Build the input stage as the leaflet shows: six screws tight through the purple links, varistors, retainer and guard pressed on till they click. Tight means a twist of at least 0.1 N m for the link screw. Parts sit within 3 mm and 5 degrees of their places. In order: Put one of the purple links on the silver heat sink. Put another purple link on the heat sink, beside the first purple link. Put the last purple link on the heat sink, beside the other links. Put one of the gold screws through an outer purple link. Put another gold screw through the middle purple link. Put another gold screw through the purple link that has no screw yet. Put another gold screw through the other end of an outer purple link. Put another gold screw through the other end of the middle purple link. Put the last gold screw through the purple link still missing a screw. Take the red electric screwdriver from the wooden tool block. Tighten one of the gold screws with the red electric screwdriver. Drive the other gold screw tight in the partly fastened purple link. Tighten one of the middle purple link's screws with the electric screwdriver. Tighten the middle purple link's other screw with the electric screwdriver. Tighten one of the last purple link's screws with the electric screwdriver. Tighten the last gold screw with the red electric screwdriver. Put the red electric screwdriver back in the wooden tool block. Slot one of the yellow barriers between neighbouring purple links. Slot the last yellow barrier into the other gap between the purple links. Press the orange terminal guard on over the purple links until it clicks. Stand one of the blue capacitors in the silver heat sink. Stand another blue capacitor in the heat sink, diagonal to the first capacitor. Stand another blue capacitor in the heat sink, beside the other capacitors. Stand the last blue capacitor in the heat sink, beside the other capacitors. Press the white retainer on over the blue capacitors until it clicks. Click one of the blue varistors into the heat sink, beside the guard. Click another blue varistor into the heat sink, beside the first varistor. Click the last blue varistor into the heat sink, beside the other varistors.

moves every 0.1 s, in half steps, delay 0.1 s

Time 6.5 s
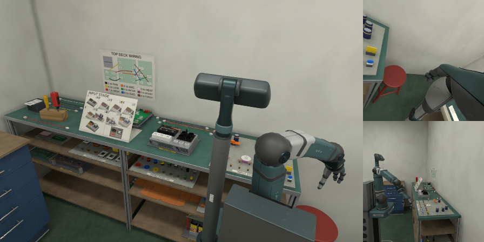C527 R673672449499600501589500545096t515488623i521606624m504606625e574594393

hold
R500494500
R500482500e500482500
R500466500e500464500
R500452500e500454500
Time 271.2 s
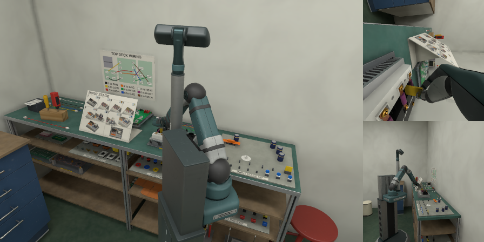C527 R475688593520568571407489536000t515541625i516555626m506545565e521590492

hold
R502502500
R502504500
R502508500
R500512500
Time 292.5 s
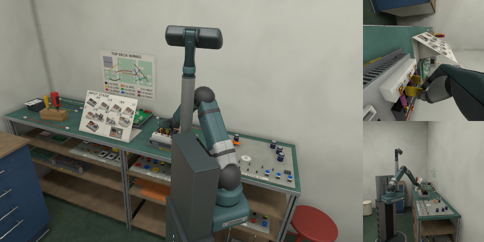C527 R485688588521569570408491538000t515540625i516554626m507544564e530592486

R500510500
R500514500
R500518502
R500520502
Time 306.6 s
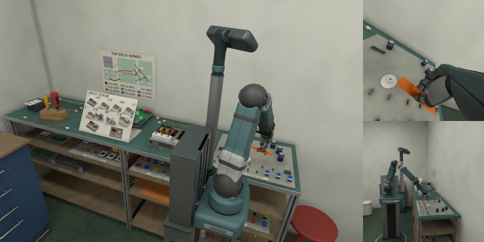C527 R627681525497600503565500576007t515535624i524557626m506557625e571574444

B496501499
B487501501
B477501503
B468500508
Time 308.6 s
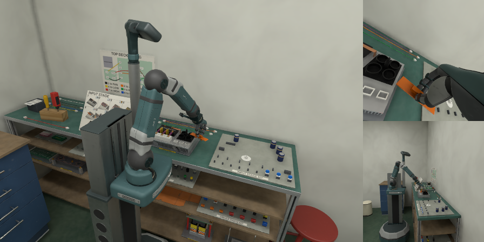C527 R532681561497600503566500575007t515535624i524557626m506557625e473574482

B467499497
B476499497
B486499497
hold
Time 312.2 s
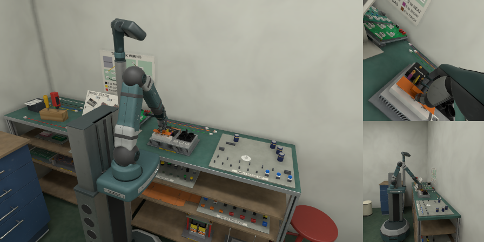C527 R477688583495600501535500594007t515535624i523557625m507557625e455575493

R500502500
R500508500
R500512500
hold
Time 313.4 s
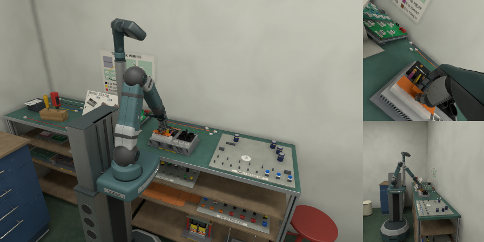C527 R477690583494600500536502593006t515536624i523557625m505557625e455575495

R500512500499500502500
R501512498i502479491
R502514497m502483491
R502518497
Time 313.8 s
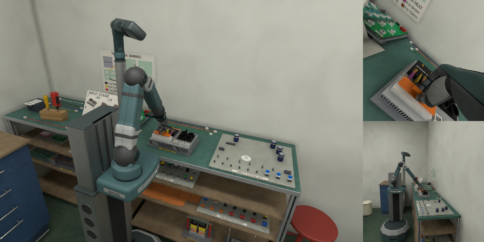C527 R477691583494600500536502593005t513536624i518557625m503556624e456576496

hold
Rt507538480i502481492
hold
hold
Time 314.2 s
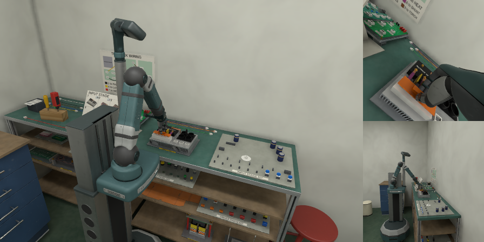C527 R477692583494600501536502593005t514536624i520557625m505556624e456576496

hold
hold
R500512497
R500506497
R498500499
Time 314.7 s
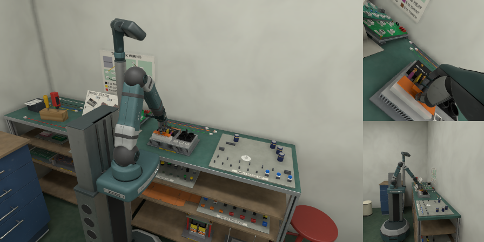C527 R477691583494600500536502593005t515536624i522557625m505556624e456576496

R498494499
hold
R501496498500500500500
hold
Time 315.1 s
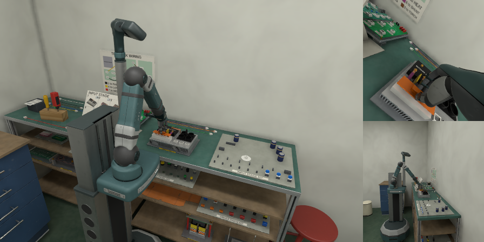C527 R477691583494600500536502593005t515536624i523557625m505557625e455575495

hold
hold
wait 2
R500498500
R500496500
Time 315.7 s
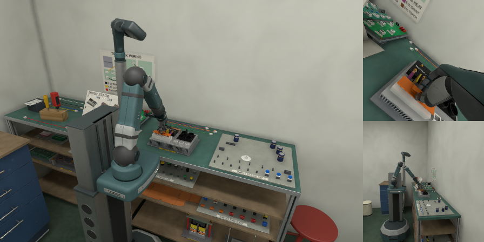C527 R477691583494600500536502593005t515536624i523557625m505557625e455575495

hold
hold
Rt505537480i497481491m500482490
hold
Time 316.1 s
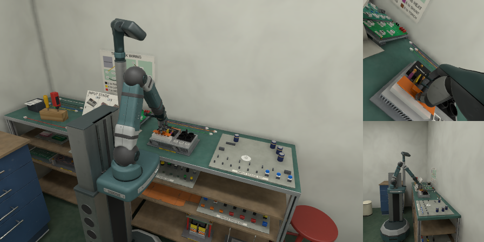C527 R477690583494600500536502593005t515536624i522557625m505556625e455575495

hold
hold
R501498498
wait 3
R501498498
R501496498
hold
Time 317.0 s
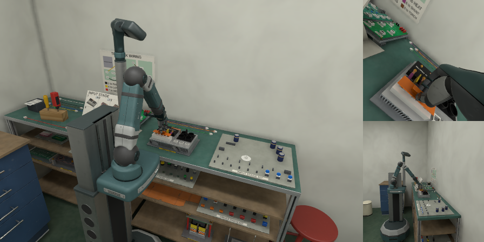C527 R477690583494600500536502593005t514536624i520557625m505557625e455575495

hold
hold
hold
hold
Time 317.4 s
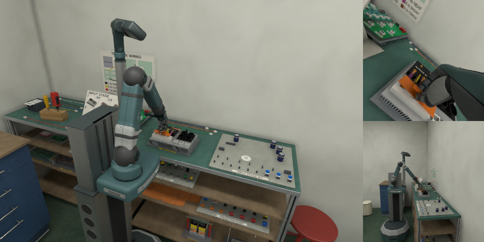C527 R477690583494600500536502593005t515537624i520558625m505556625e455575495

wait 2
R500504500
R500508500t504536481i500479491
R501512498
R501516498
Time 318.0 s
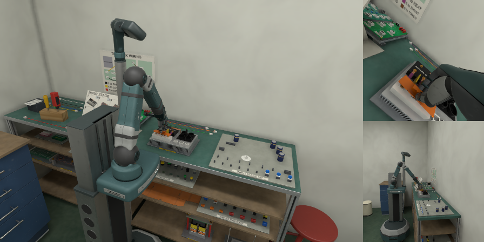C527 R477690583494600500536502593005t515537624i520558625m505556625e455575495

R501522498
R501526498
R501530498t505537480i499480491
R501534498
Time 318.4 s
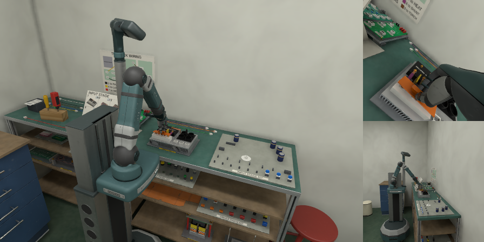C527 R477690583494600501536501593005t516536624i521557625m505556624e455575496

hold
R501532498i493483492m500485493
hold
hold
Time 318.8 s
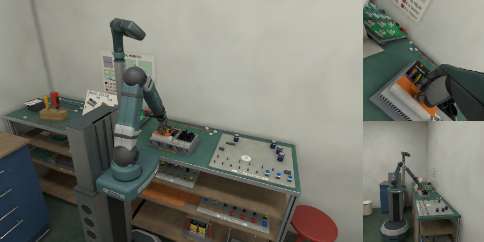C527 R477690583495600500536502593005t518535624i525556625m504554623e456575496

Ri497482492
hold
hold
R504522498
R501512498
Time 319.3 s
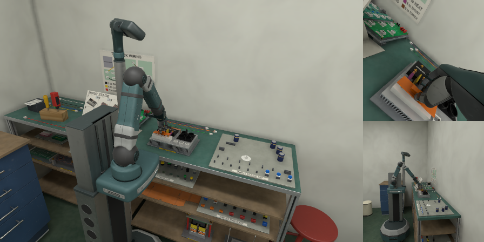C527 R477690583495600500535502593005t517535624i524556625m503554623e456575496

R501504498
R502496497
R502494497
hold
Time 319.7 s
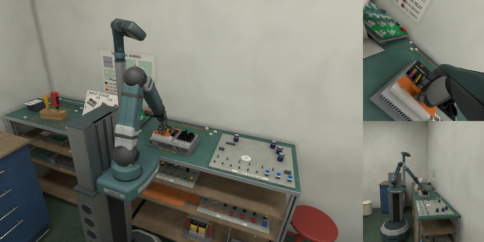C527 R478690583494600499536503593005t517535624i524557625m503555624e455575494

Ri496481491m502484490
hold
hold
hold
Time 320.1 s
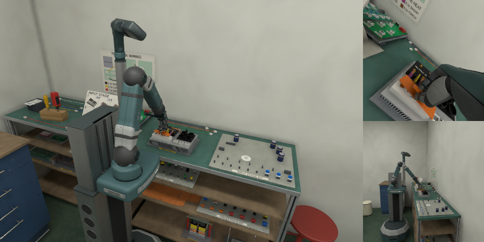C527 R477689583494600500536502593004t517536624i518558625m503554624e455575494

hold
hold
Rt503537481i502479490m502485491
hold
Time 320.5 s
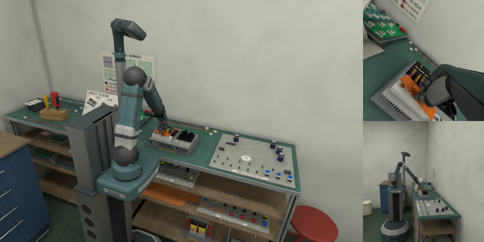C527 R477689583494600500536503593004t517536624i518558625m503554624e455575494

hold
R502500501
R502498501t502536481i501479491
hold
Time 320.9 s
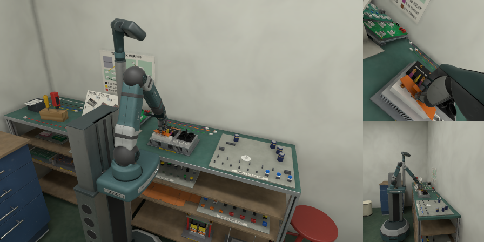C527 R477689583494600500536502593004t518536624i521558625m505554624e455575494

hold
Rt501537481i495483493m500483490
Ri494486494m500482489
hold
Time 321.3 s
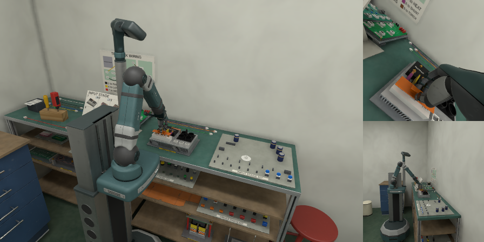C527 R477689583494600500536502593005t516536624i526556625m506556625e455575494

hold
Rt504537481i495484493m500481489
hold
hold
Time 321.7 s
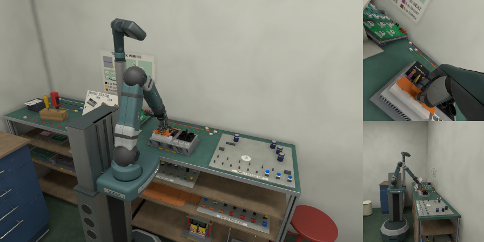C527 R477689583494600500536502593005t516536624i524557625m505556624e455575494

R500498500
R500496500
hold
R498498499
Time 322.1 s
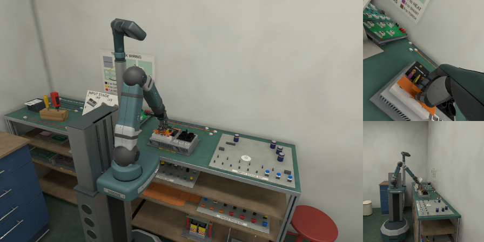C527 R477689583494600500536502593005t516536624i524557625m505556624e455575494

hold
hold
R500500500
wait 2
R500504500
R500510500
R500514500
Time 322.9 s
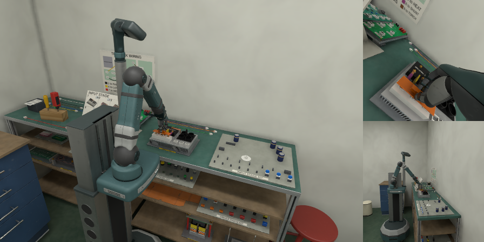C527 R477689583494600500536502593005t516536624i524557625m505556624e455575494

R500514500
R500514497
R500518497t504537480i496483492
R501524498
